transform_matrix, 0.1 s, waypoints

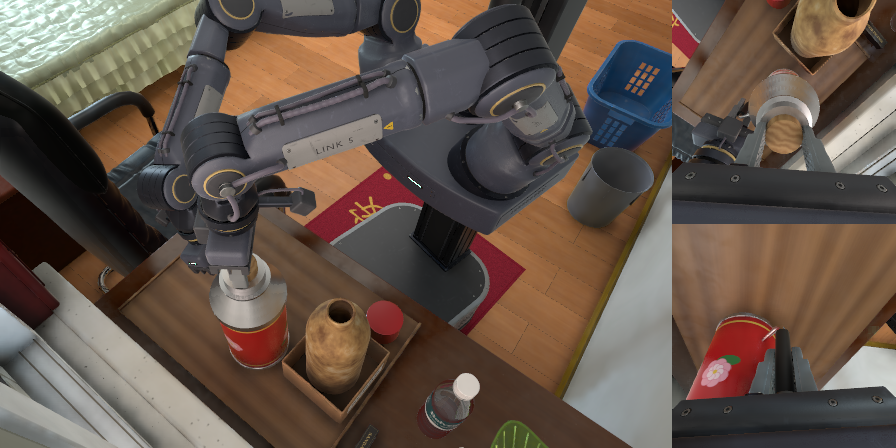R 568 13 111, -23 37 -90, -86 -52 0, 17. L 597 102 297, 0 0 -100, 63 78 0, 40. Base. Camera 724 427 889, -38 -42 -82, -78 62 5
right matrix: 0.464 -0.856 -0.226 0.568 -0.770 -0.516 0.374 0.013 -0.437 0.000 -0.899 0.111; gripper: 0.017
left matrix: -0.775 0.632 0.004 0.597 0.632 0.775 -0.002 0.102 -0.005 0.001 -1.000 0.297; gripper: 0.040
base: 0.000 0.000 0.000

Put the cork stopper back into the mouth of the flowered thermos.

right matrix: 0.463 -0.857 -0.226 0.568 -0.771 -0.515 0.374 0.013 -0.437 0.001 -0.900 0.111; gripper: 0.000
left matrix: -0.769 0.640 0.002 0.597 0.640 0.769 -0.002 0.102 -0.003 -0.001 -1.000 0.278; gripper: 0.027
base: 0.000 0.000 -0.001
